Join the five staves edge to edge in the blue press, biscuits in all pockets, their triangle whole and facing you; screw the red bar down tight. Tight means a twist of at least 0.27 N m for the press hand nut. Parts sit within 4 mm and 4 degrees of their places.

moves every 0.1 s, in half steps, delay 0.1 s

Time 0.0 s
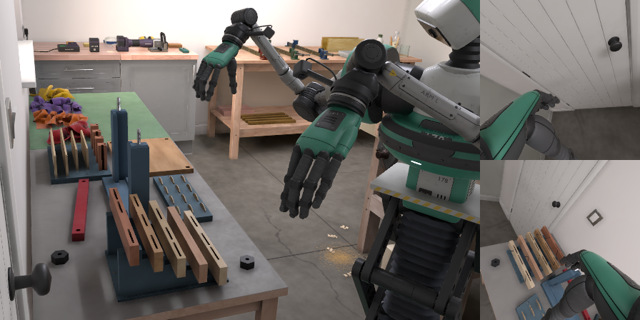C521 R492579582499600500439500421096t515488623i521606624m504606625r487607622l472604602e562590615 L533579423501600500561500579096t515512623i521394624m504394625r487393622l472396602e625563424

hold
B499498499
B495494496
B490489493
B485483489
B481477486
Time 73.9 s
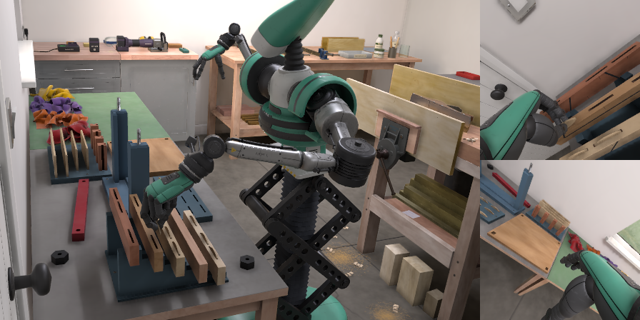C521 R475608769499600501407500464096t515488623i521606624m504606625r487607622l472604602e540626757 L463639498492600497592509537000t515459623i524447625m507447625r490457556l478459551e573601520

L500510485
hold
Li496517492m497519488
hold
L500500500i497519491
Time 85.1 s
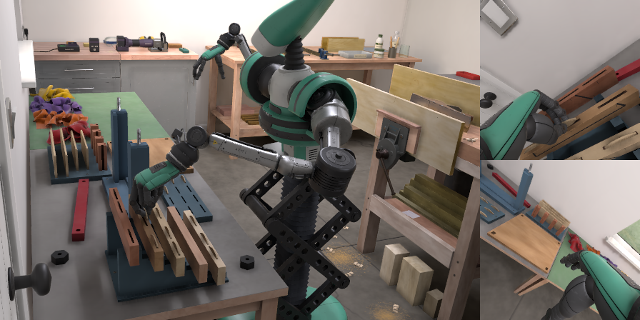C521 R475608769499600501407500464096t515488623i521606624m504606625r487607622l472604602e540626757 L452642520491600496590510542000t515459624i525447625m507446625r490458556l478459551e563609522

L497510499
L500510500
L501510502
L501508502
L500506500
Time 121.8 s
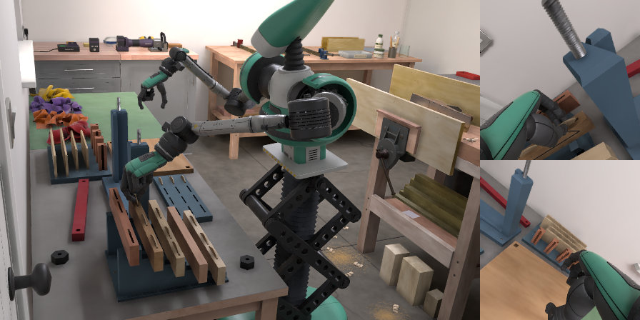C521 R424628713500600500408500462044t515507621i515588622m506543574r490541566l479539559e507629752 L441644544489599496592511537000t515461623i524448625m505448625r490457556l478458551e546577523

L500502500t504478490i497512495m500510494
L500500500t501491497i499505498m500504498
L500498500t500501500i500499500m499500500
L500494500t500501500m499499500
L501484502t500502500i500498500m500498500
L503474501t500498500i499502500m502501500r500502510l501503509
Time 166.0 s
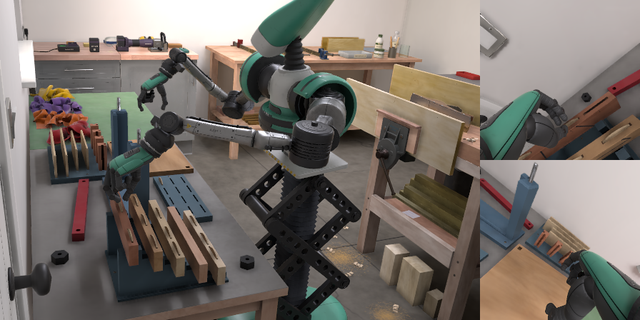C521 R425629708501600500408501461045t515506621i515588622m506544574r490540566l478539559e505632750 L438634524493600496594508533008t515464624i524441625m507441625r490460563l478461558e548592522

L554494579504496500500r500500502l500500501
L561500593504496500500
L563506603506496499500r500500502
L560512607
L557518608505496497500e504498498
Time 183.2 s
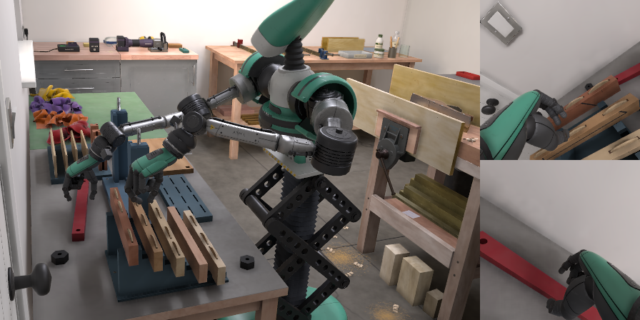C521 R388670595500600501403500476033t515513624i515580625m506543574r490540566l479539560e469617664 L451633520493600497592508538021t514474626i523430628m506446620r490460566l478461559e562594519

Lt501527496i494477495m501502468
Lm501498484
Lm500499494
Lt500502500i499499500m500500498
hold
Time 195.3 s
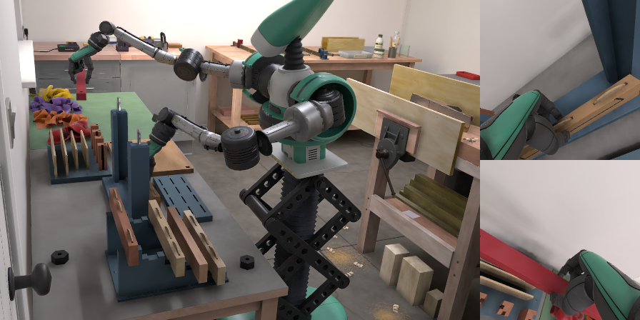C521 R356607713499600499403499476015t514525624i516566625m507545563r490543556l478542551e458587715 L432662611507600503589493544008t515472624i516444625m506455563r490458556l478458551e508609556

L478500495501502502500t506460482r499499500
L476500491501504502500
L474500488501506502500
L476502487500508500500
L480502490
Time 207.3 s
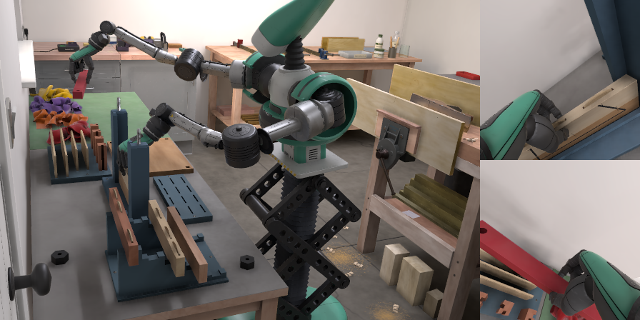C521 R357607713499600499403499476015t516525624i515566625m507545563r490543556l478542551e458587715 L423654608492600498592508538006t515469624i516440625m507455563r489457556l478458551e509607555

L502494499t500501500i500499500
L502480499t500501499i500499499
L502462499t500502500i500498500
L499440498t500506500i500494500m500502503r500502504l500501503
L498428490t500504500m500501504e495464494
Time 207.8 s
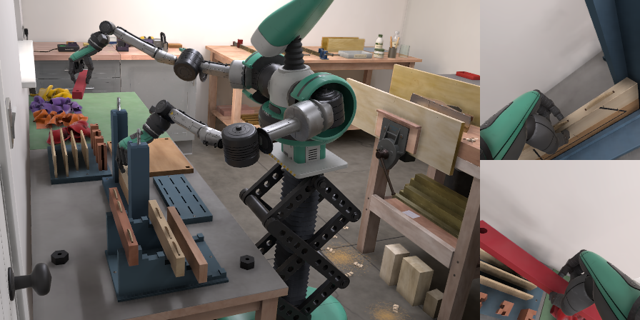C521 R357607713499600499403499476015t516525624i515566625m507545563r490543556l478542551e458587715 L423649607492600498592508538012t515472624i515436625m507455563r490457556l478458551e508605554

L487422466t500502500m500501507r500502507l501502506e501460484
L477422436m500501507r500500504l501501503e507460477
L470434410500502500500m499500506r500500504l500500503e516470468
L468446398m500501503l500500502e522476466
L472464387m500500502r500500502e527484463
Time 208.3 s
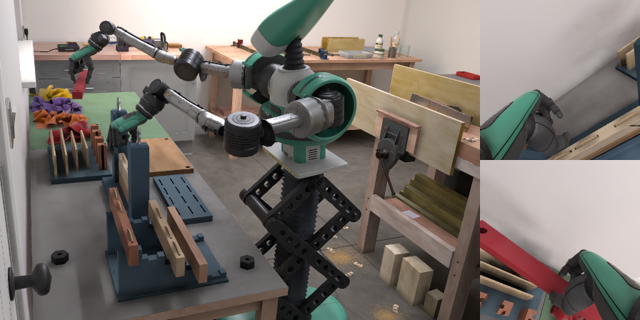C521 R357607713499600499403499476015t516525624i515566625m507545563r490543556l478542551e458587715 L419633597492600498592508538016t515475624i515431625m506457572r490459563l478460557e509597550

L477470383r500500502l501500501
L487478381501502502500l501500501
L496482381r500501501
L508486379
L517488380e545494459
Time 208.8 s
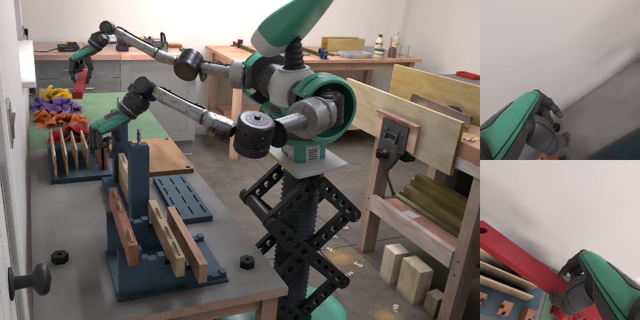C521 R357607713499600499403499476015t516525624i515566625m507545563r490543556l478542551e458587715 L414626568492600499593508536016t515475624i515431625m507457574r490459566l479461559e517595541

L529490383498500501500e552492456
L542492386
L553498392498498501500
L561502394
L567510401
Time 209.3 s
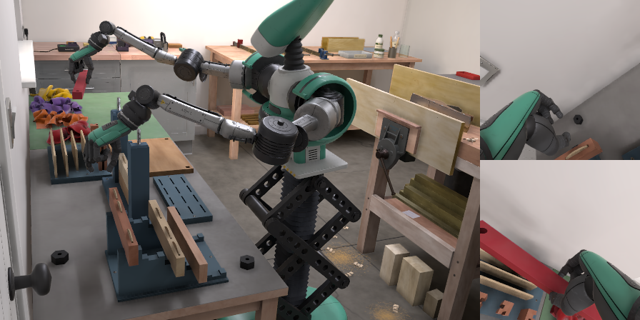C521 R357607713499600499403499476015t516525624i515566625m507545563r490543556l478542551e458587715 L421624539491600498593509536016t515475624i515431625m507457574r490460566l479461559e530594530

L571520405
L568536418497498499500e575504472
L561554432
L538562458
L519562480
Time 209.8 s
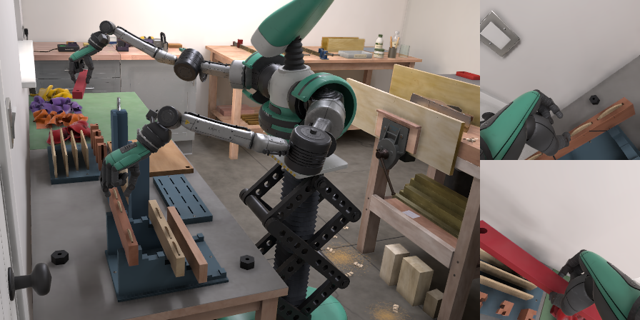C521 R357607713499600499403499476015t516525624i515566625m507545563r490543556l478542551e458587715 L437631517491600496592509537016t515475624i515431625m507457574r490460566l479461559e548596522

L505552496
Rt502540482 L502540499
L500522500
L501508502
hold
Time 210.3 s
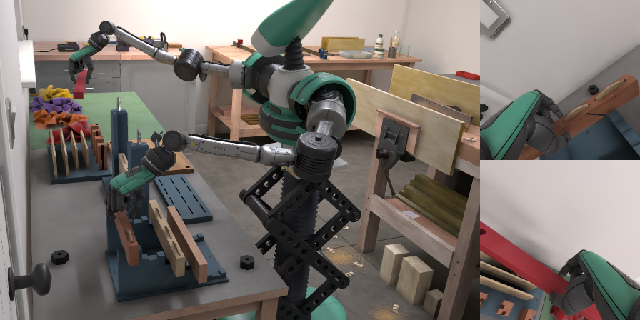C521 R357607713499600499403499476015t514525624i515566625m507545563r490543556l478542551e458587715 L440643514492600496592509537016t515475624i515431625m507457574r490460566l479461559e552600522

hold
hold
hold
Rt508539482i508461480 L500498500502500499500
L497498499t500499501i499502500
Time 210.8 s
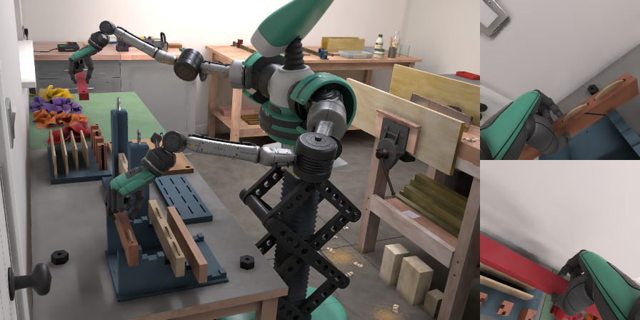C521 R357607713499600499403499476015t511526624i515566625m507545563r490543556l478542551e458587715 L440643514492600496592509537016t515475624i515431625m507457574r490460566l479461559e551600522

Lt500496501i499505500
L498500501t500496500i500505500
Lt500494500i500506500
Lt500495500i501505500
Lt501500500i501505500
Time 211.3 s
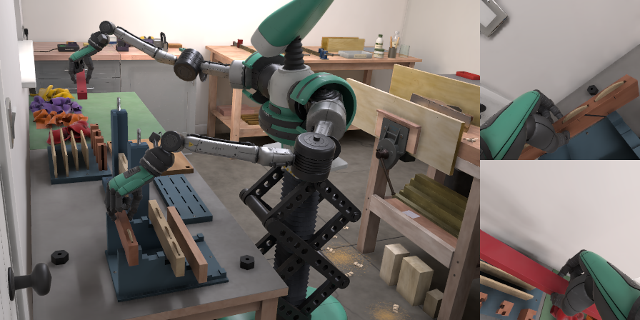C521 R357607713499600499403499476015t513526624i515566625m507545563r490543556l478542551e458587715 L439643515492600497592508537010t515472625i515436626m507457574r490460566l479461559e551600522

Lt500498499i500502499
Lt502482494i503516494m500500499r500500499l500500499
Lt503467486i505529486m500500497r500500497l500500497
Lt505459480i507537479
Li507537479m500500497r500500497l501499497
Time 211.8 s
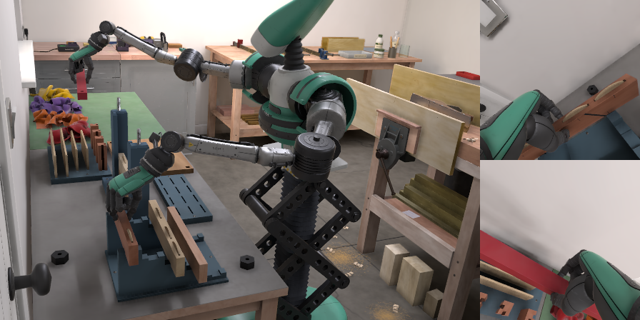C521 R357607713499600499403499476015t513526624i515566625m507545563r490543556l478542551e458587715 L439643515492600497592508538006t515469624i517440625m507457573r490460565l478460558e551600522

Rt508540482i508462481 L502496499m500500497r500500497
L502492499m500500497l501499498
L502478499m500500497r500500497l500500498
L500462500
L501440502500500500500m500500497r500499497l500500498
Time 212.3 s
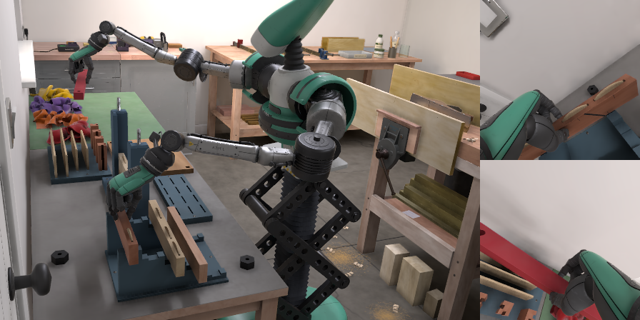C521 R357607713499600499403499476015t516525624i515566625m507545563r490543556l478542551e458587715 L439641514492600497592508538005t515468624i516440625m507457567r490460560l479459554e551599522

L500424504
L500404513m500500497r500499498l500499498
L498394525502498499500e481464502
L495390542504496498500e474460505
L493396556504496498500m500499499r500499499
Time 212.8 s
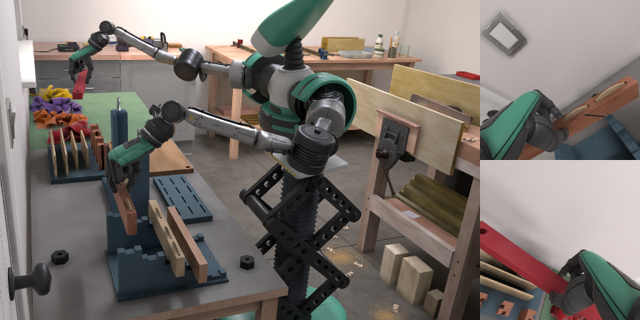C521 R357607713499600499403499476015t516525624i515566625m507545563r490543556l478542551e458587715 L439623517492600497592508538005t514468624i516440625m507457564r490459557l478459551e548594522

L493404570504496500500
L495412579504494500500
L502422590504494500500t507461480m500499500r500498499
L507430596504494498500
L515438599504494498500
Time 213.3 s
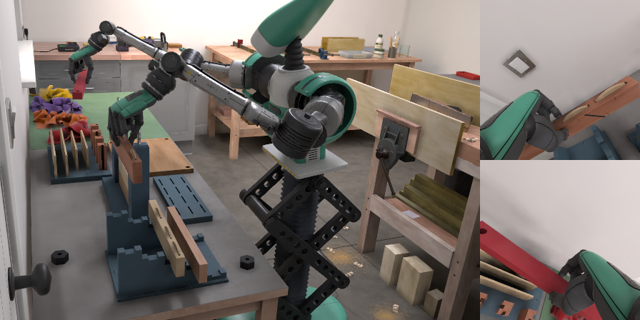C521 R357607713499600499403499476015t516525624i515566625m507545563r490543556l478542551e458587715 L437600534493600501590506543005t514468624i516440625m507455563r490458556l478459551e539586525

L523446602504494498500e474468516
L531460605504496500500
L534476608
L533502610500500500500
L525522607
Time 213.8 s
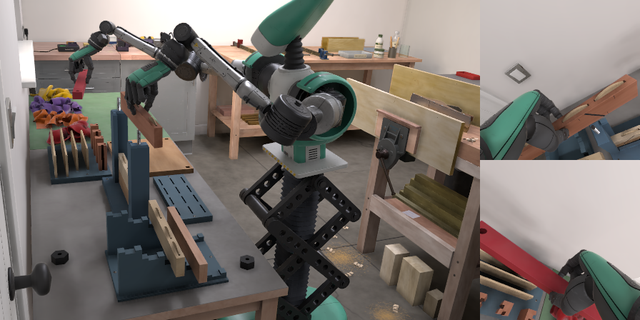C521 R357607713499600499403499476015t516525624i515566625m507545563r490543556l478542551e458587715 L443589560493600503588505547006t515468624i516440625m507455563r490457556l478459551e533580529

L513548604
Rt504540482 L502564596497502499500e461512525
L495574588e460516527
L489580582497502499500e457522531
L485584577497502499500e455528536
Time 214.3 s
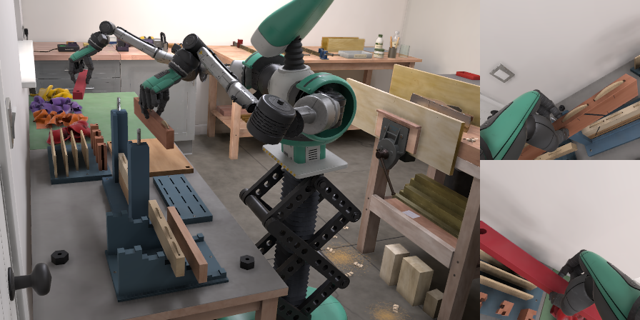C521 R357607713499600499403499476015t516525624i515566625m507545563r490543556l478542551e458587715 L445601585493600501589506546006t515468624i516440625m507455563r490457556l478459551e524583534

L482588575496502500500e456530538
L479586574e458530542
L478588572498504501500e459534545
L477584566498504501500e462534546
L480576556496502502500e467530544
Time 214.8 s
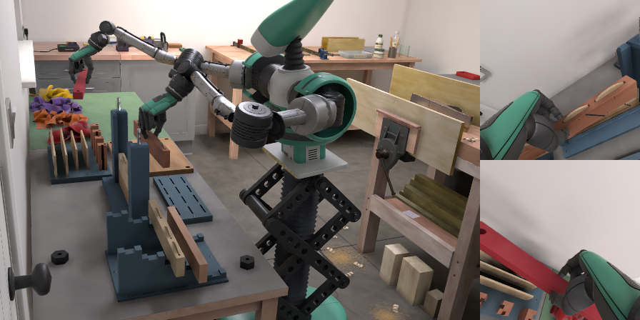C521 R357607713499600499403499476015t515525624i515566625m507545563r490543556l478542551e458587715 L441623604493600498589507544006t516468624i516439625m507455563r490457556l478459551e513590544

L482554537
L484528518498502501500
L491510504
hold
hold
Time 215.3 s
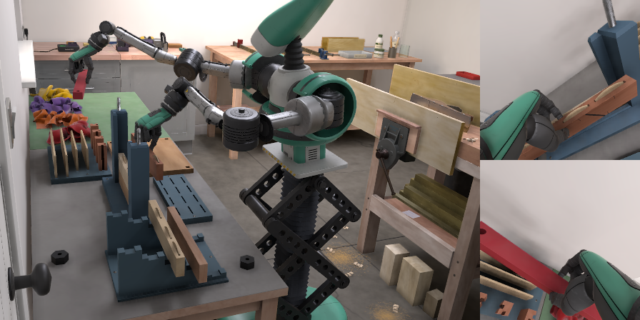C521 R356607713499600499403499476015t515525624i515566625m507545563r490543556l478542551e458587715 L436635612493600496590508542006t516468624i516439625m507455563r490457556l478459551e508595552

hold
hold
L499494498504500500500
L495490498506500499500
L486492493
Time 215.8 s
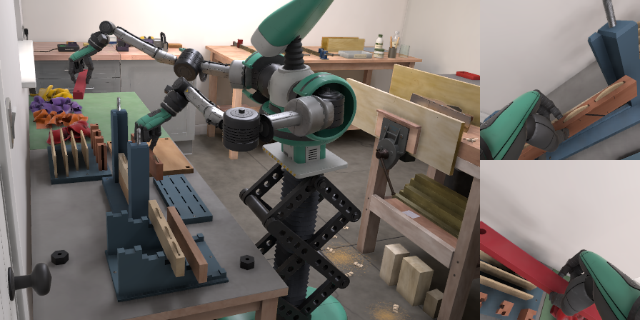C521 R357607713499600499403499476015t515525624i515566625m507545563r490543556l478542551e458587715 L436635612493600497590508542006t516468624i516439625m507455563r490457556l478459551e508595551

L478496490
L474500492
L476500496
L478500495500502500500t505462481
L478498490500504500500
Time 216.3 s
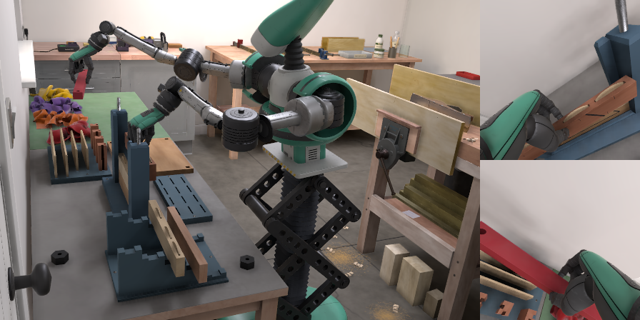C521 R356607713499600499403499476015t515525624i515566625m507545563r490543556l478542551e458587715 L431635611493600499590506542006t516468624i516439625m507455563r490457556l478459551e507595552

L476500487501506502500
L476502487501506502500
L479504488500506500500
Rt503540482 L482502491
L490506493
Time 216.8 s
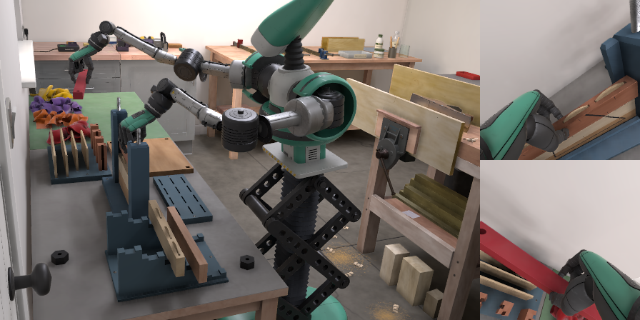C521 R357607713499600499403499476015t515525624i515566625m507545563r490543556l478542551e458587715 L425636608494600500592506538006t515468624i516440625m507455563r490457556l478459551e507596553

L497508499e500498500
L500512500
L500514500
L502516499
L504518498
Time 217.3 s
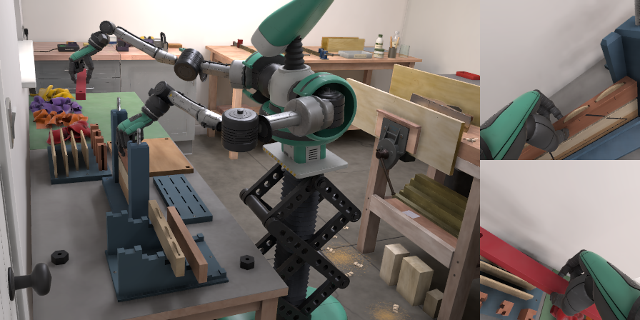C521 R357607713499600499403499476015t514526624i515566625m507545563r490543556l478542551e458587715 L423639607494600500592506538006t515468624i516440625m507455563r490457556l478459551e507596553

L504516498
L504512498
L504512498500500500500
hold
hold
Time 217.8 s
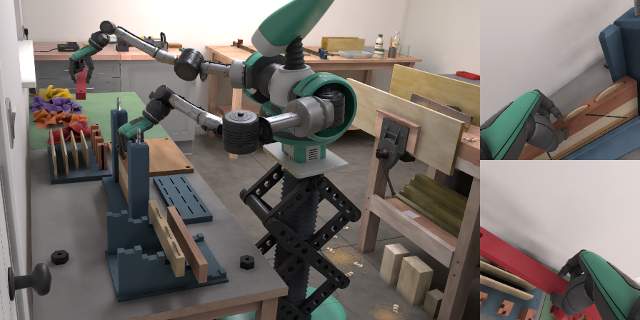C521 R357607713499600499403499476015t514526624i515566625m507545563r490543556l478542551e458587715 L423641607493600500592507538005t515468624i516439625m507455563r490457556l478459551e507598553

hold
L502506499t503470487i506530485
L502500499500500500500t501489497i502511497
L500498500t500501500i500499500
L502494499t500501500i500499500
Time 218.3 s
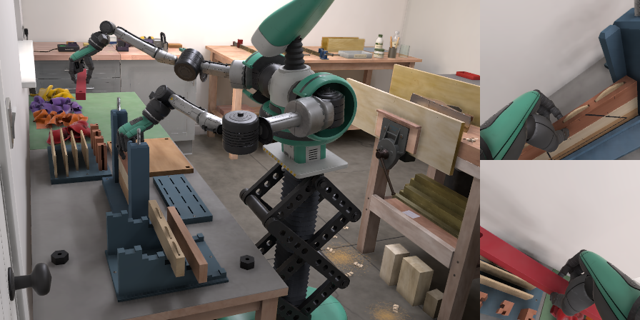C521 R357607713499600499403499476015t514526624i515566625m507545563r490543556l478542551e458587715 L423641607493600500592507538006t515468624i516439625m507455563r490457556l478459551e507598553

L503480501t500501500i500499500
Rt506540482 L504466500t500501500i500498500
L508454498t500505500i499495500m500501502r500501501l500501501
L520456491t500506500i499494500m500499504r500501502l501502503
L545460479t500504500i500496500m500500505r500502506l501502505e522478466
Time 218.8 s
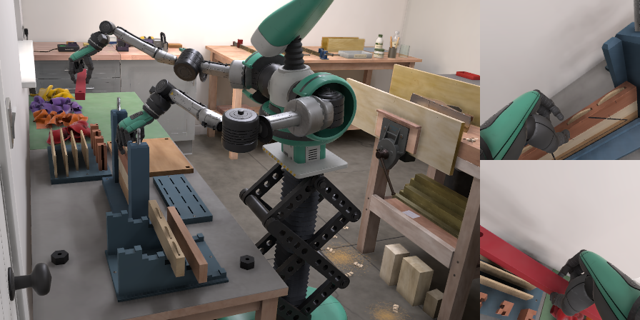C521 R357607713499600499403499476015t514526624i515566625m507545563r490543556l478542551e458587715 L424635607492600500592507538012t515472624i515435625m507455563r490457556l478459551e507596552

L571464467499500498500t500501500i500499500m499501503r500501504
L591468454m499503505r500501507
L597468444m500502505r500501505l500500502
L598476435499502498500r500501503
L594482428m500500502r500500502l500500502e589492430
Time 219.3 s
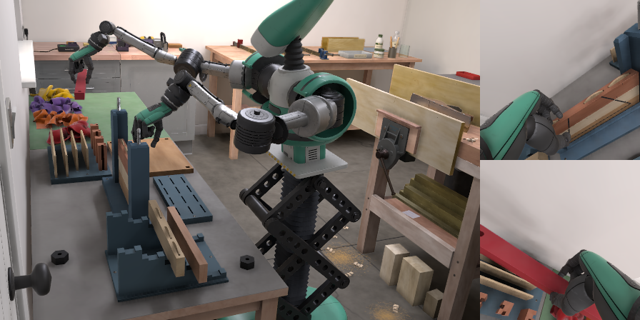C521 R357607713499600499403499476015t514526624i515566625m507545563r490543556l478542551e458587715 L441626598492600500592507538016t515475624i515431626m506458571r490459564l479461557e518592539

L583494417499502498500m500499502e600494434
L571504405497502499500l500500502e612498437
L551520397497504499500
L534530392498504501500
L518542392
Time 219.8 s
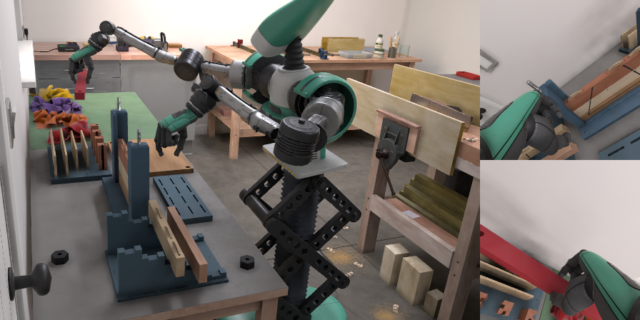C521 R357607713499600499403499476015t514526624i515566625m507545563r490543556l478542551e458587715 L460626575492600498593508535016t515475624i515431626m507457574r490459566l478461559e548593522

L511546391498500501500
L507550391
L505550392
L508550393500498500500
L509548395500496500500
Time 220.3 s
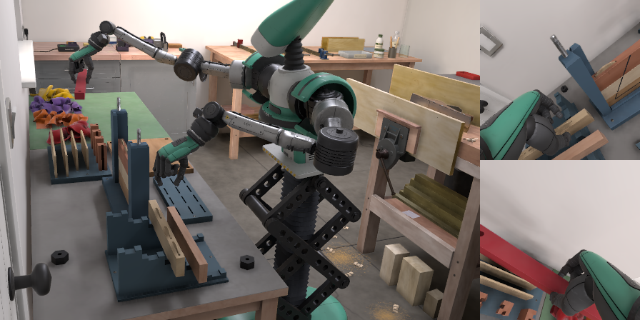C521 R357607713499600499403499476015t514526624i515566625m507545563r490543556l478542551e458587715 L462637550492600498593508535016t515475624i515431626m507457574r490459566l478461560e564594519

L508546399500496500500
L509544410500496500500
L508542437
L506540464
L502538486e500500500
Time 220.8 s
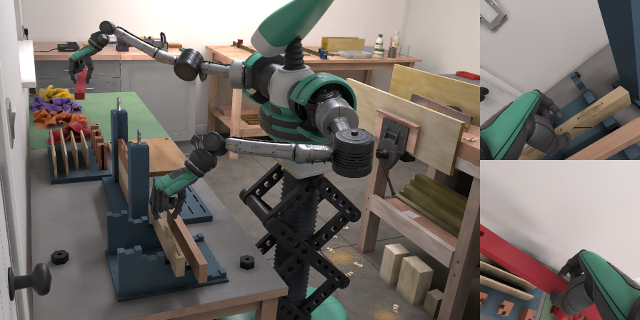C521 R357607713499600499403499476015t514526624i515566625m507545563r490543556l478542551e458587715 L464649527493600498593507537016t515475624i515431626m507457574r490459566l478461560e573595519

L500534496
L500518500498498501500
L501508502
hold
hold
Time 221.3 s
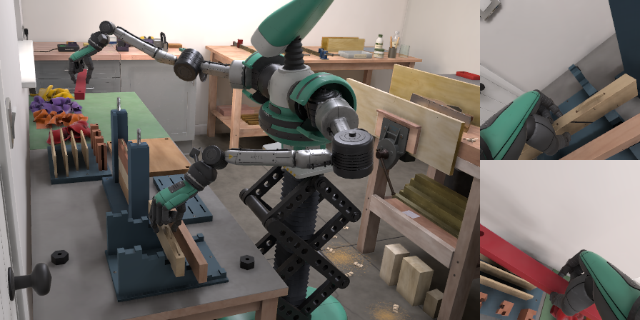C521 R357607713499600499403499476015t514526624i515566625m507545563r490543556l478542551e458587715 L464656526493600497592508538016t515475624i515431626m507457574r490459566l478461560e573596519

hold
L499498498500502500500
L498498496t500498500i500504500
Lt500495500i500506500
Li500506500
Lt500496500i501506500
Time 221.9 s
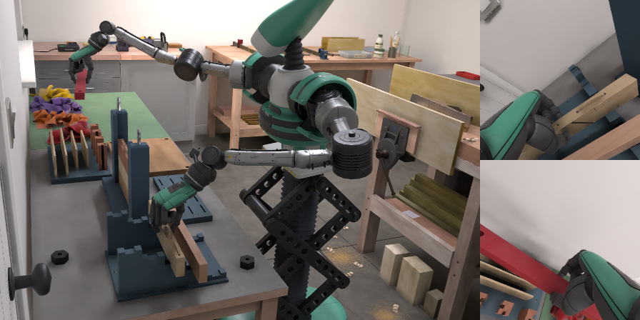C521 R357607713499600499403499476015t514526624i515566625m507545563r490543556l478542551e458587715 L464656525493600497593508537010t515472624i515436626m507457574r490459566l478461560e573596519

Lt500496500i501506500
Lt500500499i500502500
Lt501485495i502516494m500500499r500500498l501500499
Lt503470488i505530485m500500497r500500497l501500497
Lt505461481i508538478
L500496500t505461481i508536479m500500497r499500497l501500497
